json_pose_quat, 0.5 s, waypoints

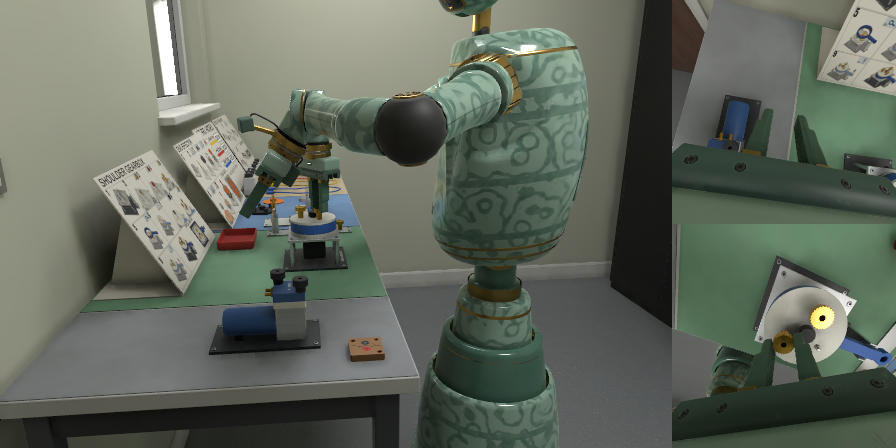R 420 47 966, 0 0 -100, 78 -62 0, 24. L 477 347 1038, 56 13 -82, 24 -97 0, 28. Base. Camera 115 1210 1268, 21 -94 -28, -98 -21 -3
{"right": {"position": [0.420, 0.047, 0.966], "rotation": [0.001, -0.901, -0.433, -0.002], "gripper": 0.024}, "left": {"position": [0.477, 0.347, 1.038], "rotation": [0.033, -0.947, -0.115, -0.298], "gripper": 0.028}, "base": [0.000, 0.000, 0.000]}

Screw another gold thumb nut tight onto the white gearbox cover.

{"right": {"position": [0.422, 0.046, 0.966], "rotation": [0.000, -0.995, 0.097, 0.001], "gripper": 0.000}, "left": {"position": [0.477, 0.347, 1.037]}}
